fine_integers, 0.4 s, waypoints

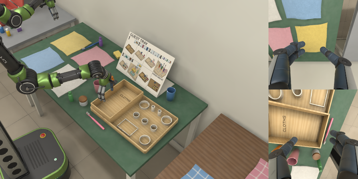R 554 -347 175, -3 -14 -99, -88 -47 9, 89, tips 0 -53 146, 12 53 147, -12 53 147. L 591 500 275, 5 -5 -100, 0 100 -5, 41, tips 0 27 145, 12 -30 146, -12 -30 146. Base. Camera 83 -1305 1312, 40 57 -72, 82 -57 0
55405,-34718,17502,25815,-15434,702,8931,0,-5344,14587,1152,5285,14682,-1151,5309,14681,59088,49952,27485,-11,30953,-832,4051,0,2748,14487,1152,-3012,14617,-1152,-3013,14617,0,0,0

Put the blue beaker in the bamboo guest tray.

56525,-31642,18292,25772,-17877,-55,8712,0,-5330,14587,1151,5212,14678,-1151,5235,14678,57167,52516,28096,789,31371,-90,3970,0,2935,14574,1152,-2712,14617,-1152,-2713,14616,0,0,0
